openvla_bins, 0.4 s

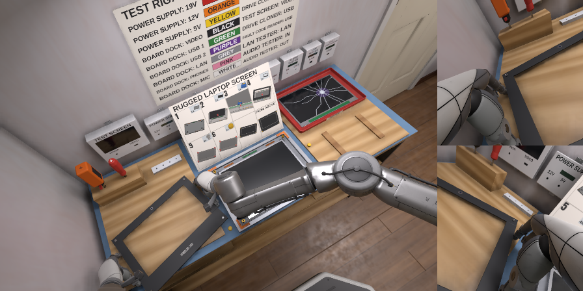R -52 188 956, 0 60 80, -66 -60 45, 73, tips 9 -10 133, 15 112 134, 6 47 80, -11 43 72. L -305 415 846, 19 43 88, 73 54 -42, 75, tips 9 12 132, 15 -112 134, 7 -47 80, -11 -43 71. Base. Camera 1726, -10 -52 -85

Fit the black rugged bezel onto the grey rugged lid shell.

126 118 110 128 128 128 180 128 128 128 129 128 128 128 128 128 128 128 128 127 118 111 128 128 128 175 128 126 128 129 128 128 128 128 128 128 128 128 128 128 128
